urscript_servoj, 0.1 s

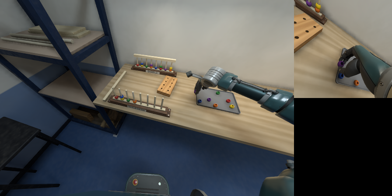R joints 89 62 -97 100 52 -66 71, 606 -307 952, 1 -1 -100, 93 -38 1, 14, tips 15 30 124, 24 61 126, 6 59 125, -10 40 61, -21 40 55. Torso joints 701. Base. Camera 131 -1 1419, 65 4 -76, 5 -100 0
servoj([1.5492, 1.0755, -1.6995, 1.7393, 0.9070, -1.1545, 1.2337])
rq_move(217)
set_thumb([0.015, 0.030, 0.124])
set_index([0.024, 0.061, 0.126])
set_middle([0.006, 0.059, 0.125])
set_ring([-0.010, 0.040, 0.061])
set_little([-0.021, 0.040, 0.055])
set_torso([0.701])
set_base([0.000, 0.000, 0.0000])

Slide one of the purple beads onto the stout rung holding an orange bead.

servoj([1.6095, 1.0288, -1.6888, 1.8267, 0.9376, -1.2505, 1.2719])
rq_move(254)
set_thumb([0.016, 0.041, 0.121])
set_index([0.023, 0.054, 0.124])
set_middle([0.006, 0.054, 0.123])
set_ring([-0.010, 0.040, 0.058])
set_little([-0.021, 0.040, 0.054])
set_base([0.000, 0.000, -0.0001])
